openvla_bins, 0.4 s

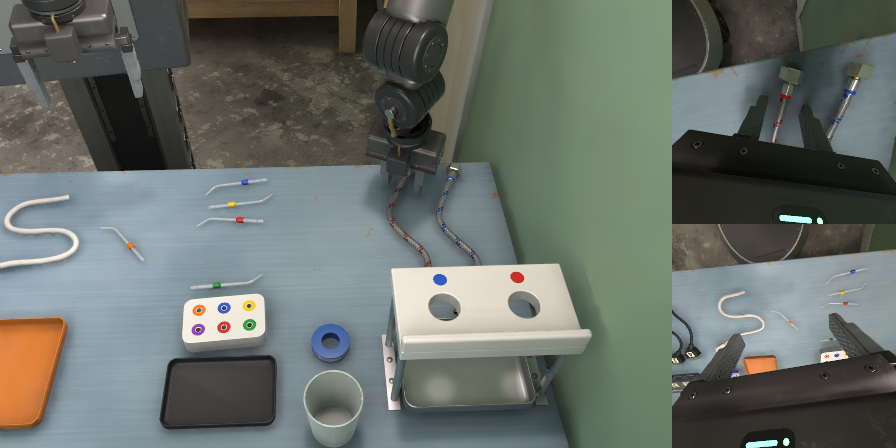R -327 -177 804, 0 63 77, 98 -14 12, 110. L 109 -69 990, 5 51 86, 93 29 -23, 42. Camera 741, 0 -63 -77

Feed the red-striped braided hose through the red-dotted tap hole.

128 128 128 128 128 128 255 128 129 129 127 128 128 5
